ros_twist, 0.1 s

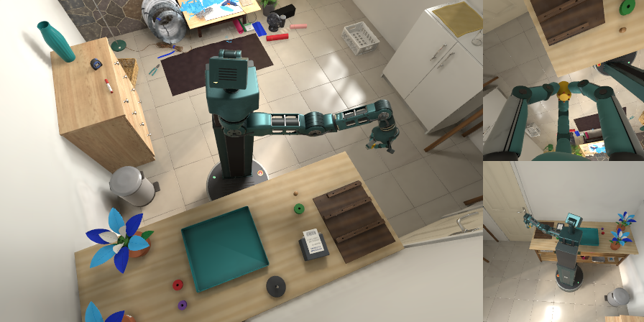R 182 640 393, -1 0 -100, -57 -82 0, 17, tips 0 -16 151, 15 9 151, -15 9 151. Base. Camera 682 -18 1478, -40 3 -92, 9 100 -1

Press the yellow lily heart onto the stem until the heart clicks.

twist: {linear: {x: 0.000, y: 0.000, z: 0.000}, angular: {x: 0.00, y: 0.00, z: 0.00}}
gripper: {position: 0.003}
thumb: {thumb_x: 0.000, thumb_y: 0.000, thumb_z: 0.000}
index: {index_x: 0.000, index_y: 0.000, index_z: 0.000}
middle: {middle_x: 0.000, middle_y: 0.000, middle_z: 0.000}
cmd_vel: {linear: {x: -0.011, y: 0.000}, angular: {z: -0.04}}
